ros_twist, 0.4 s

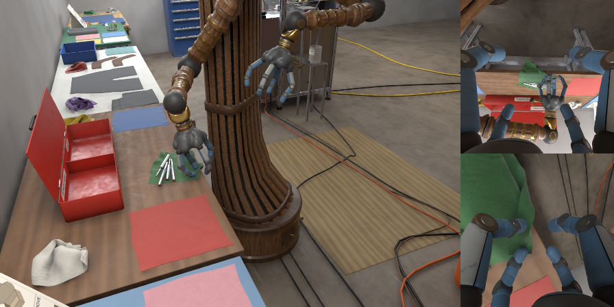R 60 -625 876, 22 10 -97, 92 -36 17, 55, tips 0 -37 179, 37 0 179, 0 37 179, -37 0 179. L 198 -319 1109, -28 -34 -90, 95 4 -31, 139, tips 0 80 179, 79 0 179, 0 -79 179, -79 0 179. Base. Camera 715 -1546 1599, -42 75 -51, 88 47 -3

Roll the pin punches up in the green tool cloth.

right_twist: {linear: {x: 0.020, y: 0.010, z: 0.000}, angular: {x: 0.00, y: 0.01, z: 0.04}}
right_gripper: {position: 0.055}
right_thumb: {thumb_x: 0.000, thumb_y: 0.000, thumb_z: 0.000}
right_index: {index_x: 0.000, index_y: 0.000, index_z: 0.000}
right_middle: {middle_x: 0.000, middle_y: 0.000, middle_z: 0.000}
right_ring: {ring_x: 0.000, ring_y: 0.000, ring_z: 0.000}
left_twist: {linear: {x: 0.000, y: 0.000, z: 0.000}, angular: {x: 0.00, y: 0.00, z: 0.00}}
left_gripper: {position: 0.140}
left_thumb: {thumb_x: 0.000, thumb_y: 0.000, thumb_z: 0.000}
left_index: {index_x: 0.000, index_y: 0.000, index_z: 0.000}
left_middle: {middle_x: 0.000, middle_y: 0.000, middle_z: 0.000}
left_ring: {ring_x: 0.000, ring_y: 0.000, ring_z: 0.000}
cmd_vel: {linear: {x: 0.000, y: 0.000}, angular: {z: 0.000}}
